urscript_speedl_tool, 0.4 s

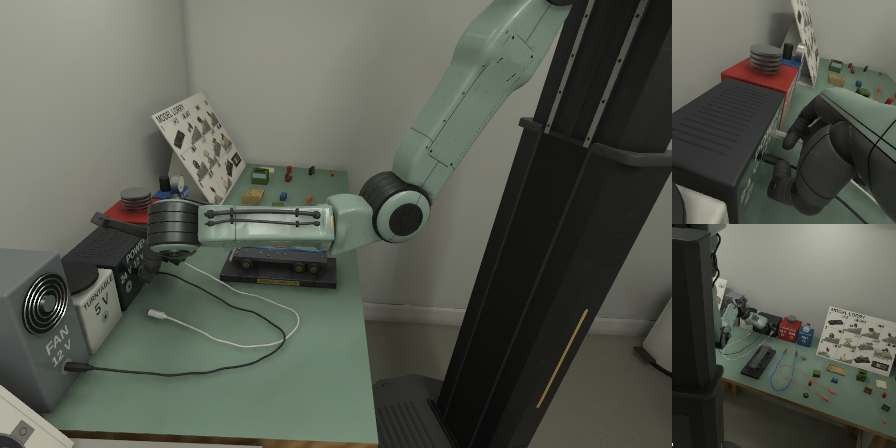R -324 453 627, -44 89 12, 2 -12 99, 8, tips 22 36 129, 24 74 131, 8 53 78, -14 51 69. Base. Camera 1263, 4 46 89, 100 -9 0

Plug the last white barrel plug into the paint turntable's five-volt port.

speedl(in_tool([-0.021, 0.002, -0.079, 0.07, -0.11, -0.11]), a=5)
rq_move(228)
set_thumb([-0.001, 0.006, -0.001])
set_index([0.000, 0.000, 0.000])
set_middle([-0.002, -0.001, 0.017])
set_ring([0.000, -0.003, 0.015])
set_base([0.000, 0.000, 0.000])
